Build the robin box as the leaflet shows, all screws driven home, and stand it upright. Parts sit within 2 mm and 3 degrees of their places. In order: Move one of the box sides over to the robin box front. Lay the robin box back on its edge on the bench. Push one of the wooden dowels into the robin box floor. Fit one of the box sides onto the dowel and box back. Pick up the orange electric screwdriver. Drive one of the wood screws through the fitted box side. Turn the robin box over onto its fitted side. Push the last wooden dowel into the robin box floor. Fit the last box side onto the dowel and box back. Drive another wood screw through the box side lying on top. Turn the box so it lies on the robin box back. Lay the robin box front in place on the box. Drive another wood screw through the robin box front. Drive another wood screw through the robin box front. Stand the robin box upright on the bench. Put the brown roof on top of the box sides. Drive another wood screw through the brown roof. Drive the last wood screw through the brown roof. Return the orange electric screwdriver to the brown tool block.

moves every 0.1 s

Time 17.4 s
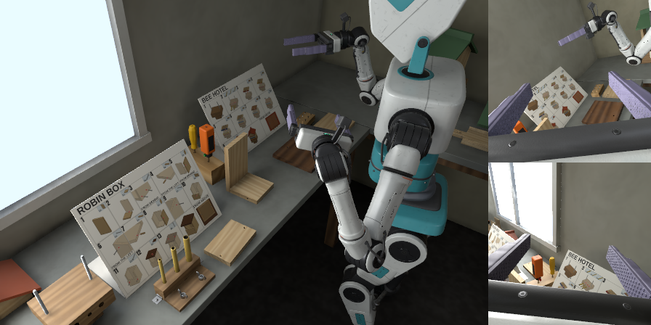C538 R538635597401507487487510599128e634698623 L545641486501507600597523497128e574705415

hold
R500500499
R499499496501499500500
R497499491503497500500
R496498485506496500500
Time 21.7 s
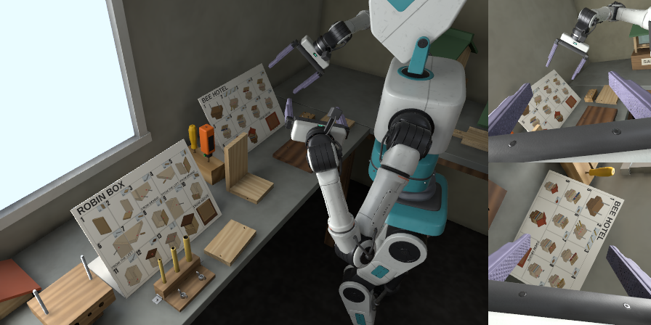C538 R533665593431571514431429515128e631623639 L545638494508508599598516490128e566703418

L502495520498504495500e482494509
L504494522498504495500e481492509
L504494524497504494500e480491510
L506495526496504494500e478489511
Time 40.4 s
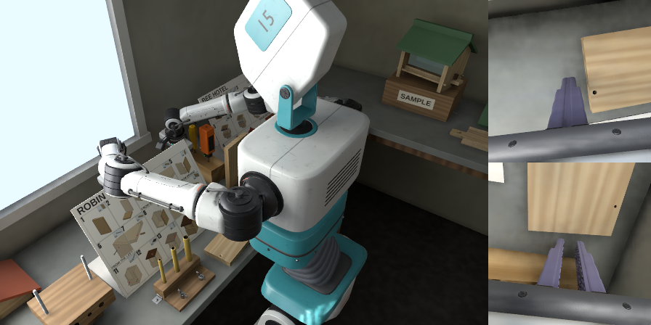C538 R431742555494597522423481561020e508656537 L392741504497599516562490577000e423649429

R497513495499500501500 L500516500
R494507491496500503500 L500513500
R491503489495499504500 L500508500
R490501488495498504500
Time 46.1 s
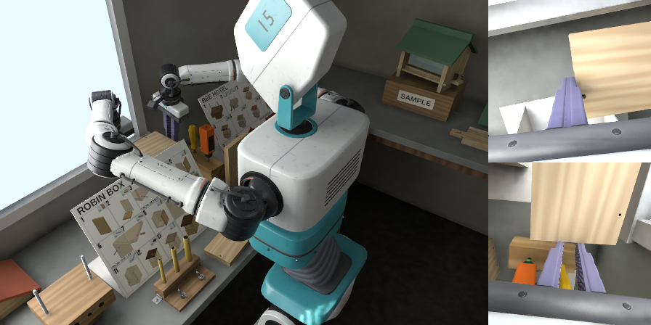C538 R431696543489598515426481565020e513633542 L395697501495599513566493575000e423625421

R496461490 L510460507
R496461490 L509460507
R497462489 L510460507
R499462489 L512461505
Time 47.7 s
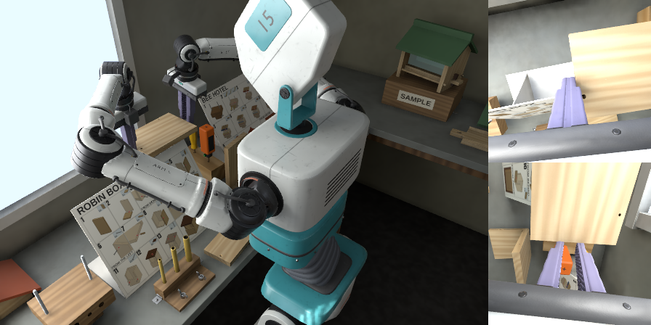C538 R449671529489598515426481565020e524619547 L412672487495599513566493575000e424611403

B496500500
B486500502
B471500504
R497497490 B458500505
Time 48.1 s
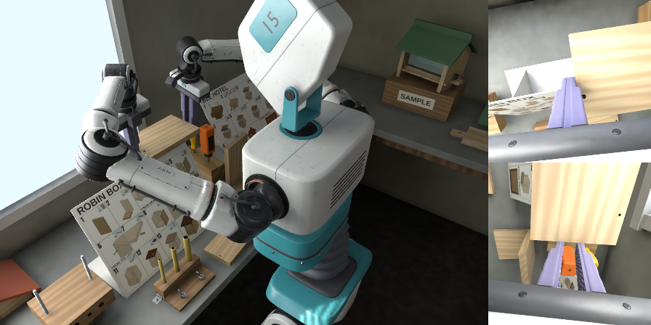C538 R452671525489598515426482564020e528619543 L416672482496599513565493575000e429611399

B448500506
B444500506
B443499507
B447499506
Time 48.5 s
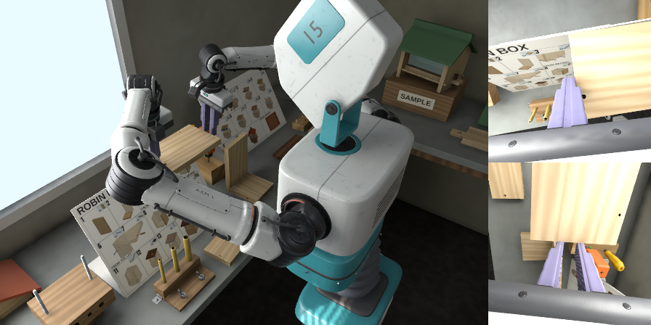C538 R470671507489598515424482563020e545619527 L435672464495599513564493577000e449611382

B455500505
B467500504
B482500503
hold
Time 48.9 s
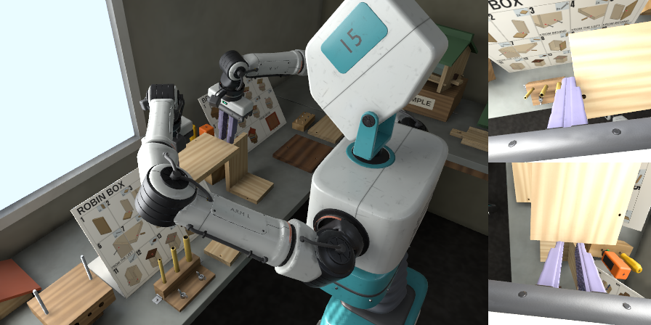C538 R482671496488598515424481562020e557619518 L448671453494599513563493577000e462611371

hold
hold
hold
hold
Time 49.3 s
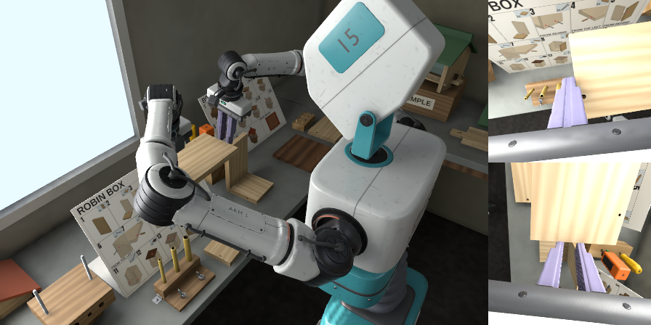C538 R481671497488598515424482562020e556619518 L447672454495599513563493577000e461611371

hold
hold
R498502490 L511501506
R506511486 L518509502
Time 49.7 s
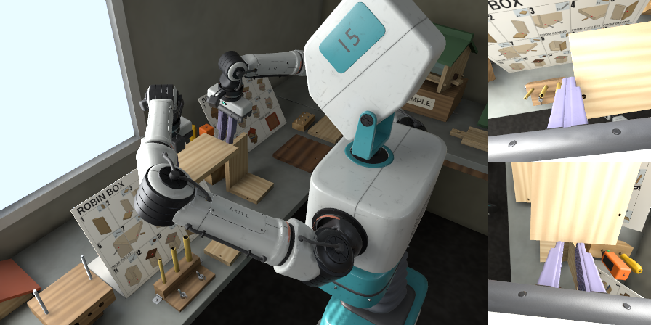C538 R482672497489598515424482562020e556619518 L447672453495599513563493577000e461611370

R513519483 L525517498
R518525480 L530523495
R520528478 L532526494
R521529478 L533527493
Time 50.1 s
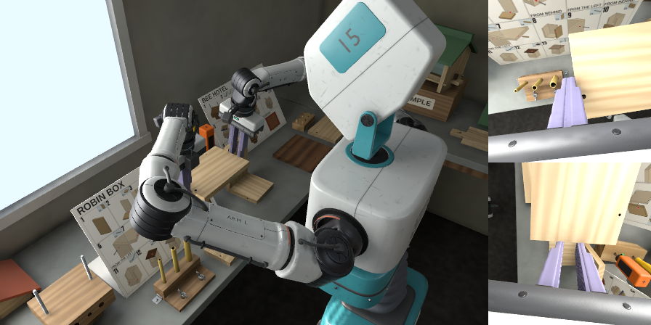C538 R491682492488598515424481562020e561623523 L456683448494599513563493577000e460614364

R521529478 L533527493
R521529479 L533527493
R520529479 L532528494
R518531480 L530530495
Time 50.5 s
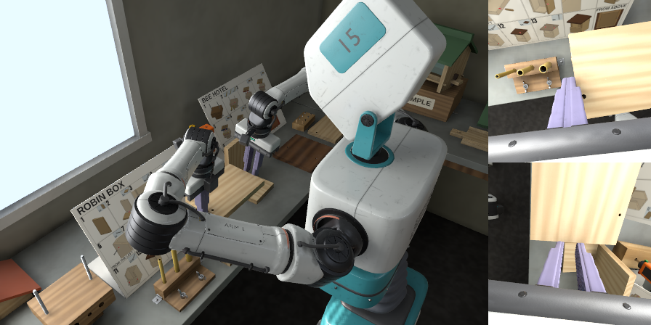C538 R502696486488598515423481562020e564629527 L467696442494599513563493577000e459617360

R515533482 L526531496
R510534484 L522532499
R506534487 L518533501
R503534489 L515534503
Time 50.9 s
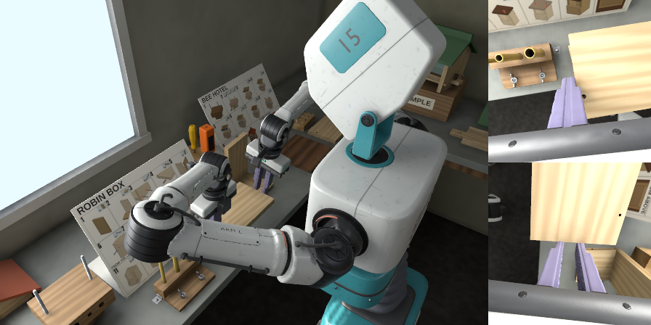C538 R509711482488598515423481562020e564636529 L474711438494599513563493577000e457623361

R501535490 L513534504
R499535490 L511535504
R498534490 L510534505
R498534490 L510533505
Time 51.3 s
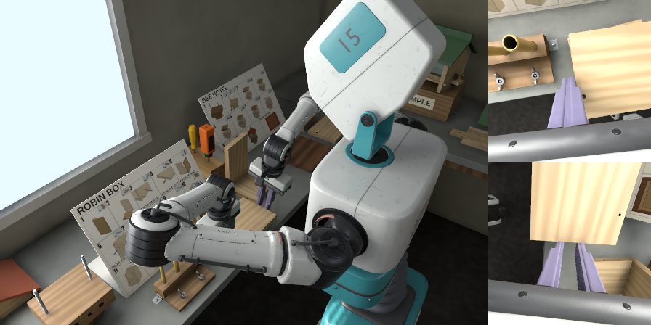C538 R511727481489598515423482562020e563645529 L476727437495599513563493577000e454630364

R498531490 L510530505
R497522492 L509522506
R495515492 L508515507
R495512493 L507511507
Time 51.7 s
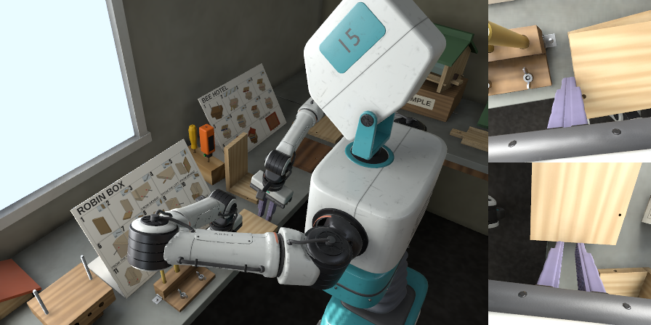C538 R512739480489598515423482561020e562651528 L477739436495599513563493577000e453637367

R495508493 L507508507
R495503493
hold
hold
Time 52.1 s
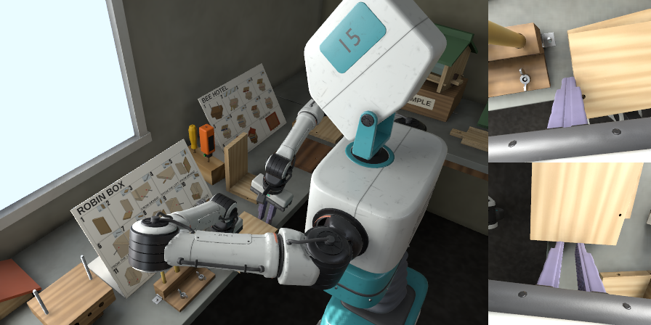C538 R512741480488598515423481562020e562653528 L477741437495599513563493577000e453639368

R498499498 L502498502
R502497502 L499496497
R504488505 L496487494
R506478506 L495478493
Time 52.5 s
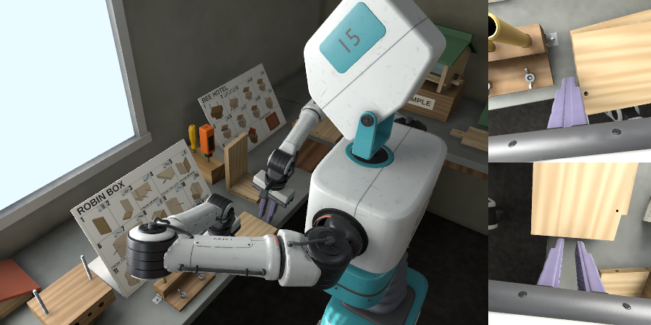C538 R513737481486598513423481562020e565652530 L476737435496599516563490577000e453638363

R506467505 L497468494e504481484
R505461502 L499462495
R504465500 L501465496
R503474500 L501474496
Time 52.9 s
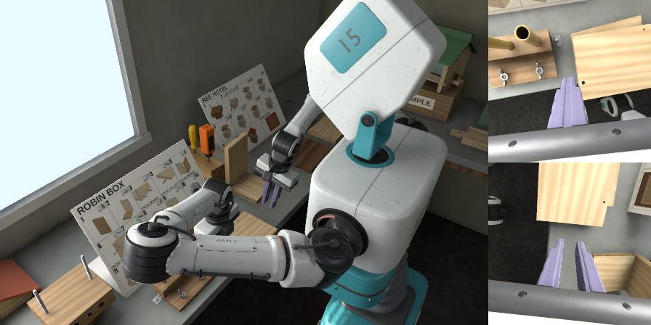C538 R515722482486598513424481562020e569643532 L476722433497599516563490577000e455630356

R502486500 L500486498
hold
L500500500
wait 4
L499500500
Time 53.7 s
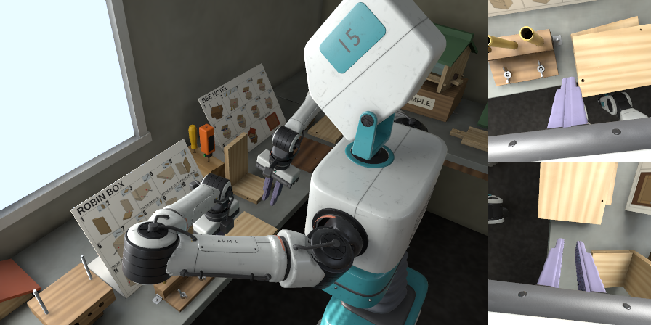C538 R515720482486598513424481562020e570642532 L476720433497599516563490577000e455628355

hold
hold
hold
R495494509500500499500
R489488519500500497500
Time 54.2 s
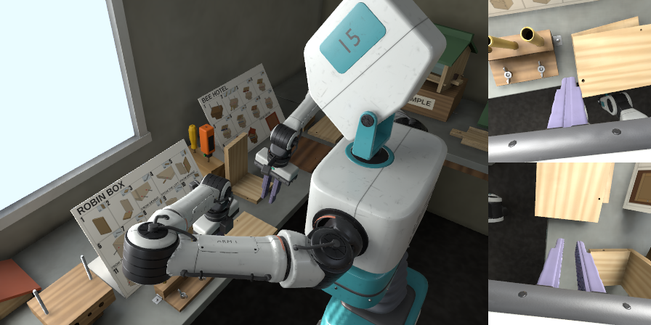C538 R514718485488598513423482562020e570641532 L476720433497599516563490577000e456628355

R483481528500500496500
R480475534500499495505e504484500
R479470537500499494500
R478468537500499494523
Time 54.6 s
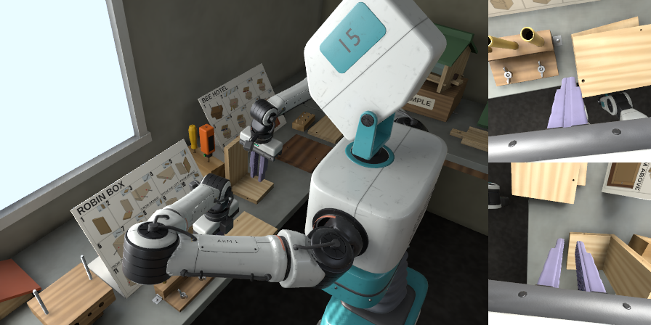C538 R505706500496599512422489561030e572635532 L476720433497599516563490577000e455628355

R477467536501499494500
R478468536502499495509
R477469537502499495500
R476473539502499494500
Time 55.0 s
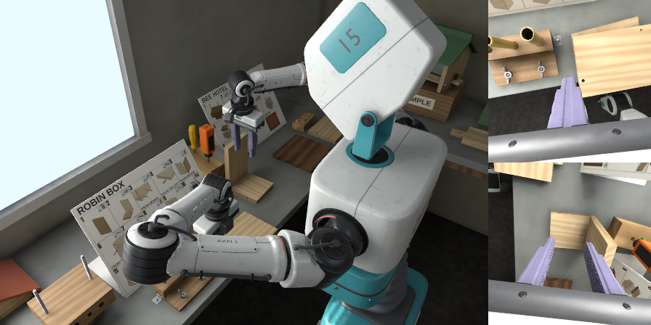C538 R495692517505599513420496560050e566630528 L476720433497599516563490577000e455628355

R475484540502499494500
R476496540503499495500
R482507531503499497500
R489512520503499498500
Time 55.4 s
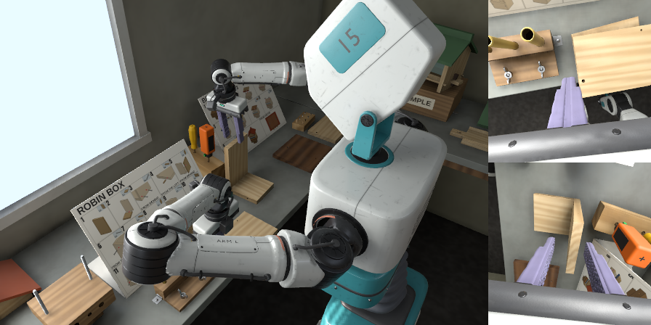C538 R487691531512598515419501559050e555630521 L476720433497599516563490577000e455628355

R494509510
R498504503
hold
hold
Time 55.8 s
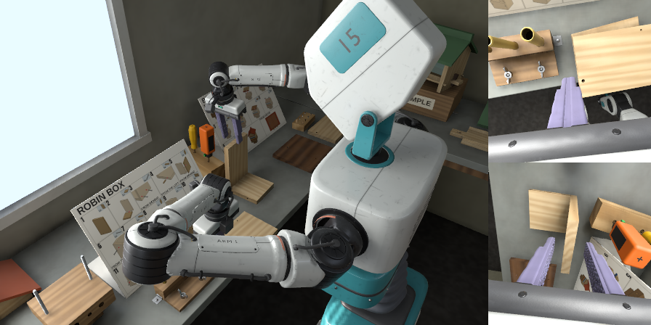C538 R486693533512598517419500558050e553631520 L476720433497599516563490577000e455628355

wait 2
R499500500
hold
R499500500
hold
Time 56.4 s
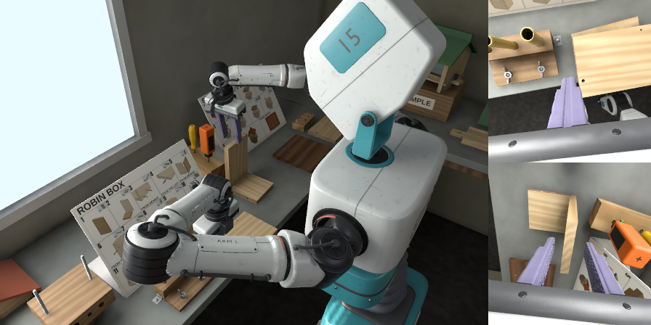C538 R486693533512598517419500558050e553631519 L476720433497599516563490577000e455628355

hold
R501510501
R502521502500499500500
R503527504
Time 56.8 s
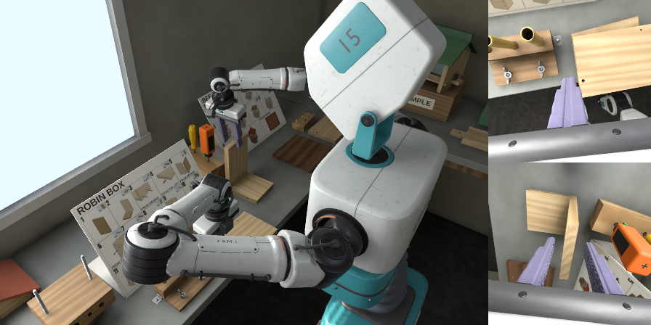C538 R486699534512598517418500557050e553633520 L476720433497599516563490577000e455628355

R504530506
R504531506
R504531505
R504531505
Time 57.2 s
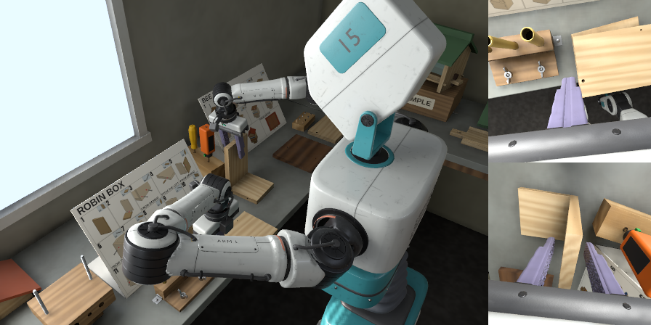C538 R488713536512598517418500558050e555640523 L476720433497599516563490577000e455628355

R504530506
R503527505
R502521504
R501511502
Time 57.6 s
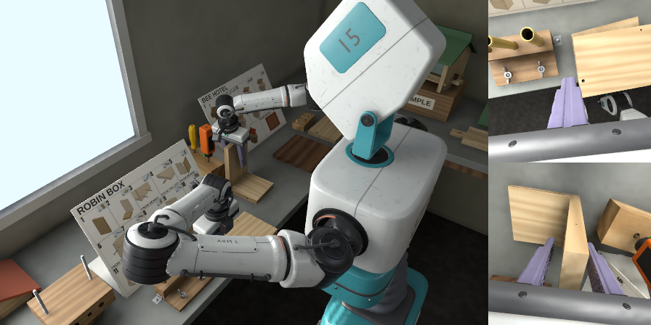C538 R489723538512598517418500557050e555645524 L476720433497599516563490577000e455628355

hold
R500500500
R500500500500500500460
R500500500500500500460
R500500500500500500460
hold
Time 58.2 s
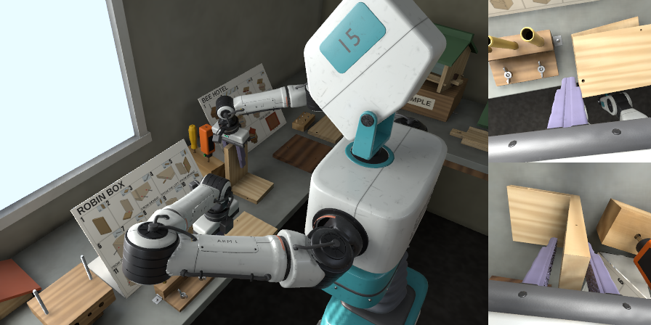C538 R489724538512598517418500557031e555646524 L476720433497599516563490577000e455628355

R500500500500500500469
hold
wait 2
R500494500
R500489500
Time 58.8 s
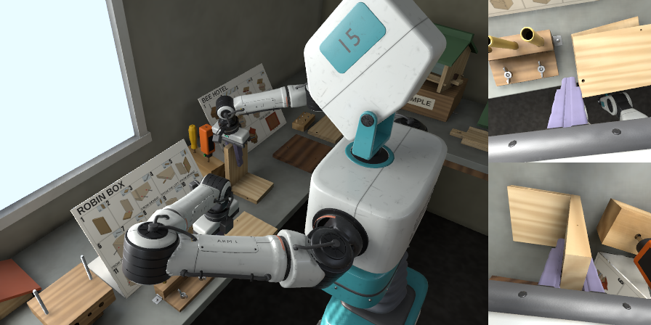C538 R489723538512598517418500557018e556646524 L476720433497599516563490577000e455628355

R500487500 L500500500
R500488499
R500492499
R500496500
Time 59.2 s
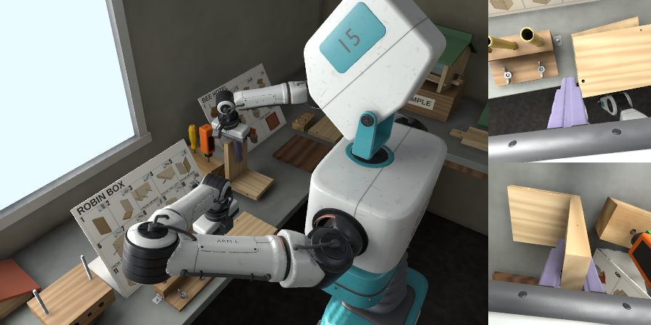C538 R489719538512598517418500557018e556644524 L476720433497599516563490577000e455628355

hold
hold
B499500499
B491500489
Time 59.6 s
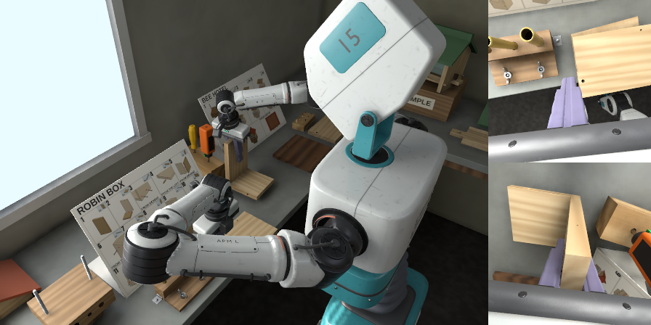C538 R490719538512598517418500558018e556643524 L476720433497599516564490576000e456628355

B477501472
R503497500 L502499500 B462502455
L503498500 B454502447
R502498499 B454502447
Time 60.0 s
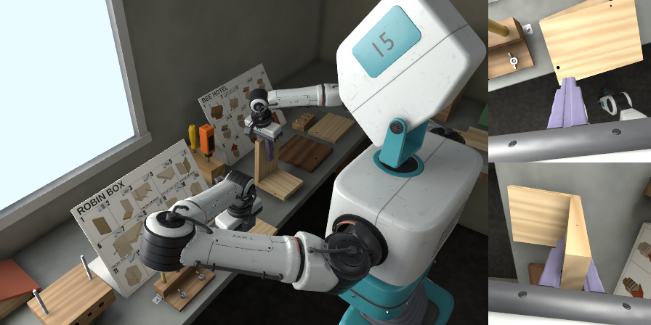C538 R523718538514598515427500569018e582643516 L494719436499599516574490567000e461628361

B462501457
B477501473
hold
R496500500 L497502500
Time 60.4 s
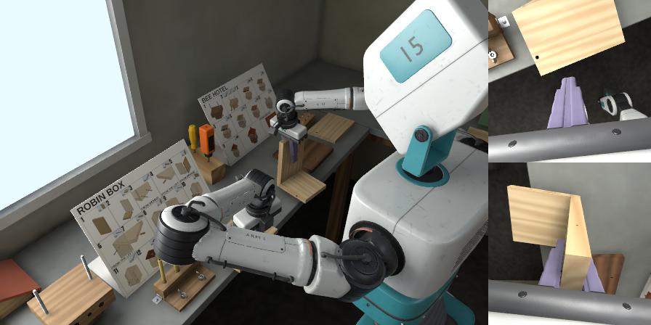C538 R539719536515598514432499573018e602643508 L503719436500599516578490562000e467628364

R497500500
hold
hold
hold
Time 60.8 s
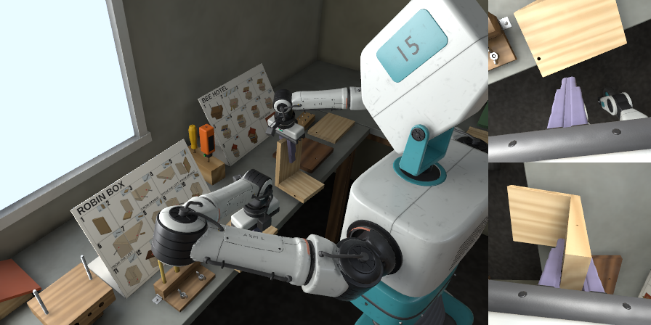C538 R538719536515598514432500573018e600643508 L502720436500599516578490562000e466628364

L500500500
hold
hold
hold
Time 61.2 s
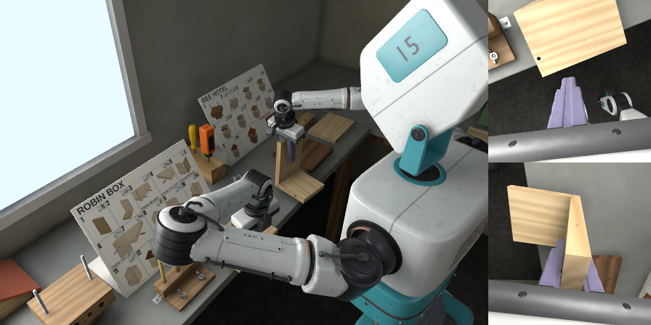C538 R538719536515598514432500573018e600643508 L502720436500599516578490562000e466628364

R502494492495502501500
R504489482490504503500
R506485474486506505500
R507482468483507506500
